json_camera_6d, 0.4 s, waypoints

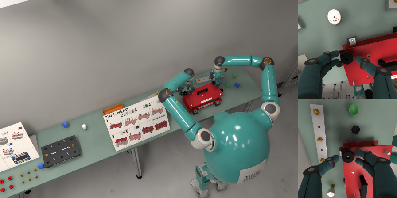R 496 -131 2056, 3 55 83, 36 77 -53, 39, tips 0 -29 145, 12 27 146, -12 28 146. L 274 -46 2012, 2 54 84, 99 -10 4, 39, tips 0 29 145, 12 -28 147, -12 -28 147. Base. Camera 2639, -4 -55 -83
{"right": {"position": [0.496, -0.131, 2.056], "rotation": [0.931, -0.320, 0.178, 0.364, 0.769, -0.526], "gripper": 0.039, "thumb": [0.000, -0.029, 0.145], "index": [0.012, 0.027, 0.146], "middle": [-0.012, 0.028, 0.146]}, "left": {"position": [0.274, -0.046, 2.012], "rotation": [-0.106, -0.835, 0.541, 0.994, -0.102, 0.037], "gripper": 0.039, "thumb": [0.000, 0.029, 0.145], "index": [0.012, -0.028, 0.147], "middle": [-0.012, -0.028, 0.147]}, "base": [0.000, 0.000, 0.000]}

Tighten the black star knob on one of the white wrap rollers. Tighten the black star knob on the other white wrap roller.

{"right": {"position": [0.494, -0.129, 2.055], "rotation": [0.250, -0.813, 0.526, 0.968, 0.195, -0.159], "gripper": 0.039, "thumb": [0.000, -0.028, 0.145], "index": [0.012, 0.027, 0.146], "middle": [-0.012, 0.028, 0.146]}, "left": {"position": [0.274, -0.048, 2.013], "rotation": [-0.872, -0.403, 0.280, 0.490, -0.737, 0.465], "gripper": 0.040, "thumb": [0.000, 0.029, 0.145], "index": [0.012, -0.029, 0.147], "middle": [-0.012, -0.028, 0.147]}, "base": [0.000, 0.000, 0.000]}
